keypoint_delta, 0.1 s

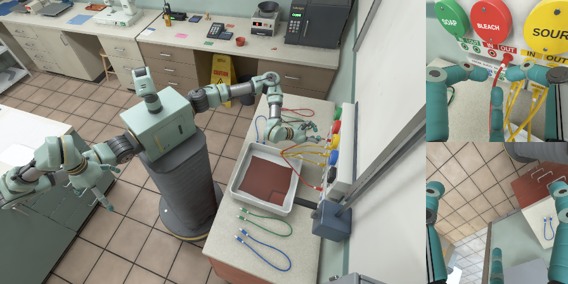R -444 691 345, 0 100 0, 100 0 10, 142, tips 0 -82 147, 71 41 147, -71 41 147. L 431 879 685, 94 31 15, 26 -34 -91, 26, tips 0 21 133, 18 -11 133, -18 -10 133. Base. Camera 1132, -6 79 61, 100 8 0

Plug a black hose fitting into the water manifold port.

R500500500 L489490500499502506501499498t500500500i500500500m499499500 B500500500
